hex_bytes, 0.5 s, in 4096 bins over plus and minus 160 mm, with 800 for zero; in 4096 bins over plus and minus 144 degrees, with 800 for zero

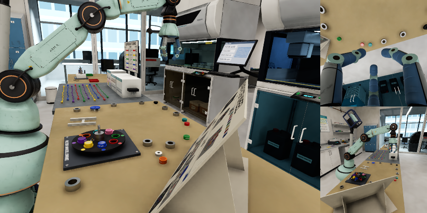R 38 15 919, 0 100 0, 40 -1 92, 37, tips 0 -27 147, 23 14 147, -23 14 147. Base. Camera 328, 1 27 96, 100 -4 0

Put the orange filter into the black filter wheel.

7816C18CE8008007FCBCC800800800800800800800800800800800800
